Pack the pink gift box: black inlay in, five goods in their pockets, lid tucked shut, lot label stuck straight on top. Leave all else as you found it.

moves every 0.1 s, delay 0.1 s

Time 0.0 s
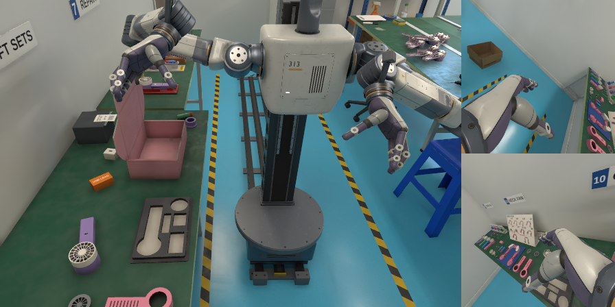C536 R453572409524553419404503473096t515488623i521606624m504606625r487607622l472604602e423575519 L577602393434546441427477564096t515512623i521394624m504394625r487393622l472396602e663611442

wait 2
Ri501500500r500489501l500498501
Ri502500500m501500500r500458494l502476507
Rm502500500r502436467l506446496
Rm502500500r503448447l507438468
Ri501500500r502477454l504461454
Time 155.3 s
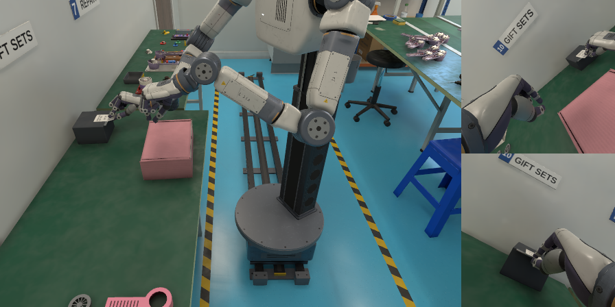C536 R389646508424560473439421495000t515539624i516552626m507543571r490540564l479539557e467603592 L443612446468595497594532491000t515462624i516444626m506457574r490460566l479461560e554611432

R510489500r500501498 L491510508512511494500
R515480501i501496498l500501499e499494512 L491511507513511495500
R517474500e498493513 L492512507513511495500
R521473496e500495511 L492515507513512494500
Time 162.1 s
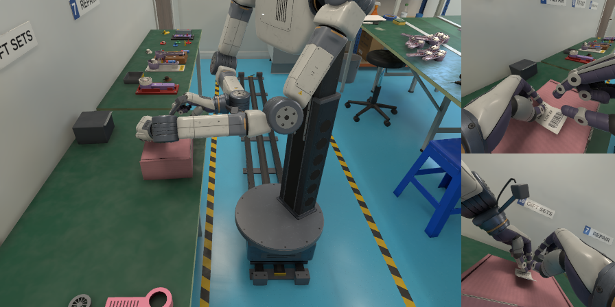C536 R455630474423558474438422508004t515533624i515561625m507543574r491540566l479539559e491620566 L439643472509581558587522456000t515462624i516444626m506457574r490460566l479461560e534608441

R535495502e514504497
R528496502
R518498501
hold
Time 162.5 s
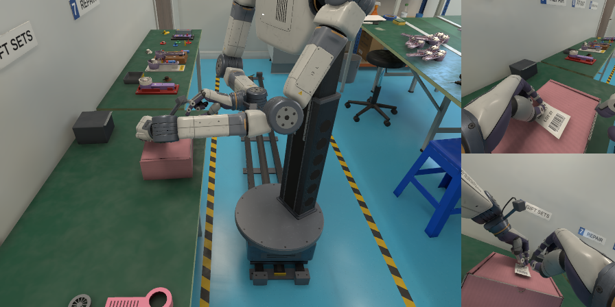C536 R468627475423558474438422508004t515533624i515561625m507543574r491540566l479539559e497622566 L439643472509581558587522456000t515462624i516444626m506457574r490460566l479461560e534608441

hold
hold
hold
R499500499
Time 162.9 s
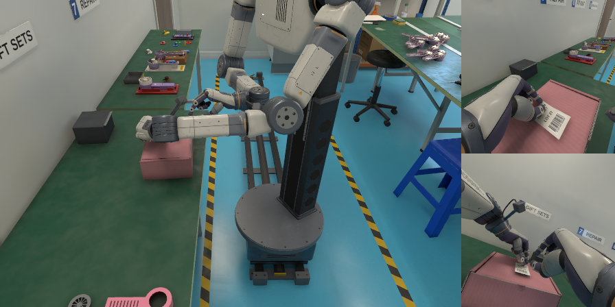C536 R470627475423558474438422508004t515533624i515561625m507543574r491540566l479539559e499622565 L439643472509581558587522456000t515462624i516444626m506457574r490460566l479461560e534608441

hold
L503503497t490511502
L505497498
L510495499
L515500500t495508501
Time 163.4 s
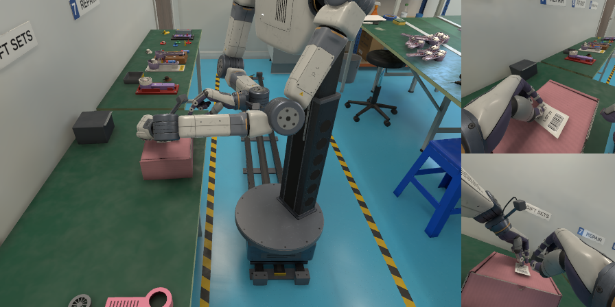C536 R469627475423558474438422508004t515533624i515561625m507543574r491540566l479539559e499622565 L440642472509581558587521456002t509467625i516444626m506457574r490460566l479461560e535608440

L515506500t499504500
L510511500t502503501
L505512500t503503501
Lt504505502
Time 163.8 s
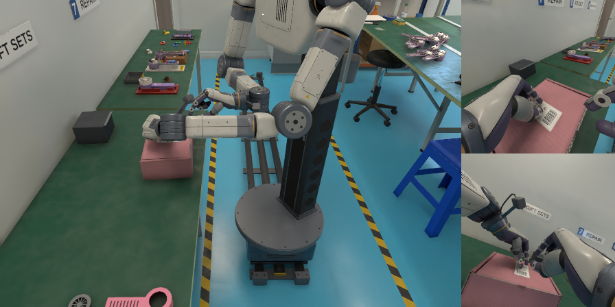C536 R470627475423558474438422508004t515533624i515561625m507543574r491540566l479539559e499622565 L444642471508581558587522456000t508463624i516444626m506457574r490460566l479461560e540610440

Lt504506502
Lt504506502
L502509504t504507502
Lt505507502
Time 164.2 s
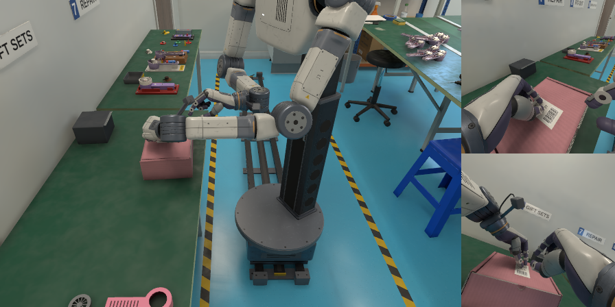C536 R470627475423558474438422508004t515533624i515561625m507543574r491540566l479539559e499622565 L444643471508582557587522456000t512462624i516444626m506457574r490460566l479461560e540610439

L505505505
L509498506t505507502
L513495505e514501490
L516498503t501502500e517500486
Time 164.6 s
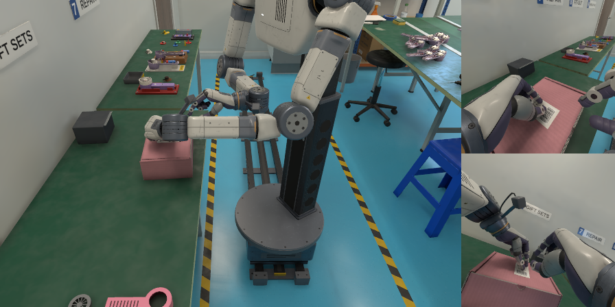C536 R469627475423558474438422508004t515533624i515561625m507543574r491540566l479539559e499622565 L446643472509581557587521456002t517467626i516444626m506457574r490460566l479461560e542611439

L515505500t499496499
L508510499t498495499
L502508500
L500507501t497497499
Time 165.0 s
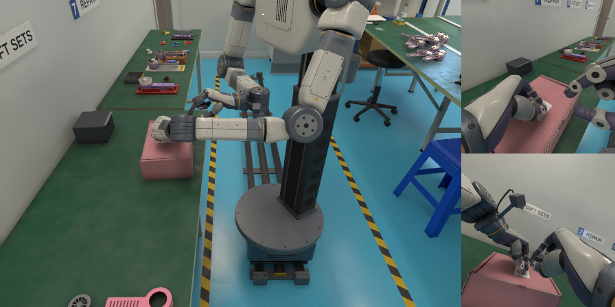C536 R470627475423558474438422508004t515533624i515561625m507543574r491540566l479539559e499622565 L451644472509581558587521456000t519464625i516444626m506457574r490460566l479461560e547611436

Lt495499499
Lt494500499
Lt493501500
hold
Lt492501500
R498500501t500493500i500506500 L499503501t491508500i499494500
R495495506t500481500i500518500 L499495500t491523499i499482499
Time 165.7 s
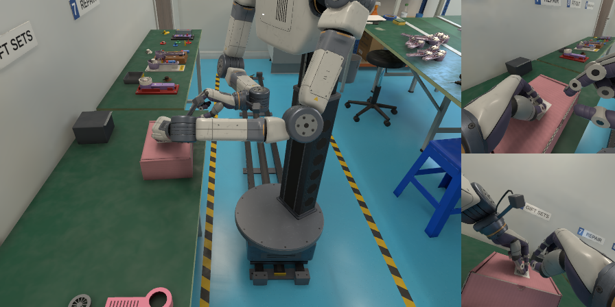C536 R470627475423558474438422508004t515533624i515561625m507543574r491540566l479539559e499622565 L451644472509581558587521456000t519461624i516444626m506457574r490460566l479461560e547611436

R491488513t500477500i500522500 L500485497t491538498i499473500
R487479522t500483500e495499523 L507476485t493539497
R485473528e498499530 L515471474t502518499
R483469533 L520470465t505499501
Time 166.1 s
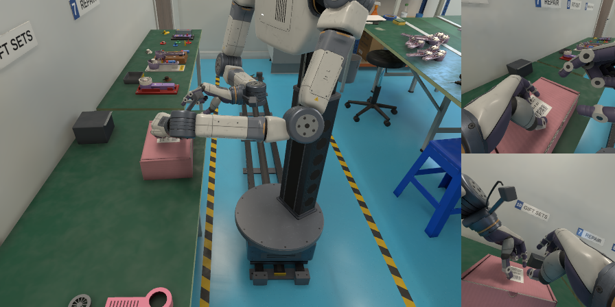C536 R466623480423559474438422508035t515512624i515581625m507543574r491540566l479539559e497622571 L452639470510581558587521456040t509493623i515419626m506457574r490460566l479461560e548611433

R482469533 L521472463t506491502
R481470532 L521473462
R482471530 L520474463
R486476524 L516479471
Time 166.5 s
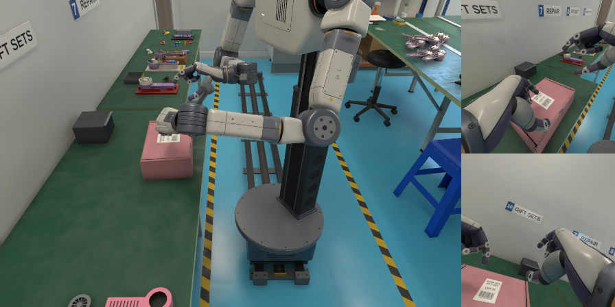C536 R460611492423559474438422508039t515509624i515584625m507543574r491540566l479539559e493620584 L459628457509581557587521456042t514493624i515416626m506457574r490460566l479461560e555607424

R491484517e489492515 L512486480
R495492510 L506492489
R498497503
R499500500
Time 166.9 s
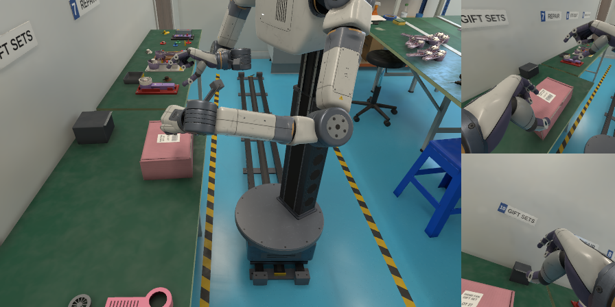C536 R455602501423559474438422508039t515509624i515584625m507543574r491540566l479539559e489616590 L466620446509581558587521456040t515491624i515416626m506457574r490460566l479461560e559604419

L500501500
hold
hold
hold
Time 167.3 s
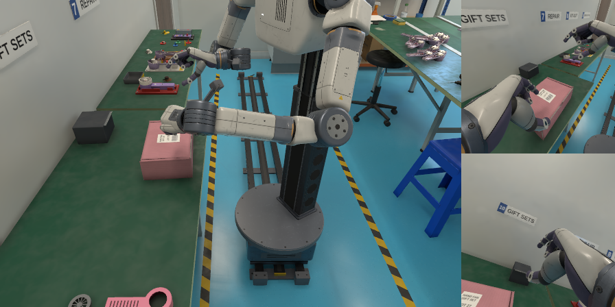C536 R455602501423558474438422508039t515509624i515584625m507543574r491540566l479539559e489616590 L466620446509581558587521456040t515491624i515416626m506457574r490460566l479461560e559604419

hold
hold
hold
hold
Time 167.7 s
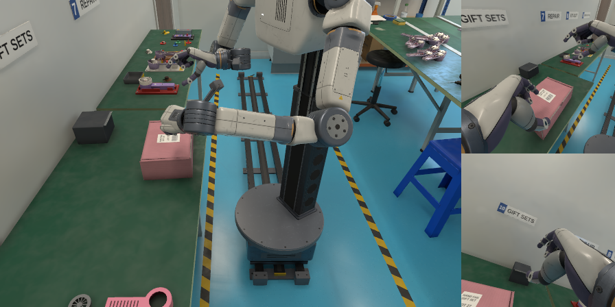C536 R455602501423558474438422508039t515509624i515584625m507543574r491540566l479539559e489616590 L466620446509581558587521456040t515491624i515416626m506457574r490460566l479461560e559604419

done
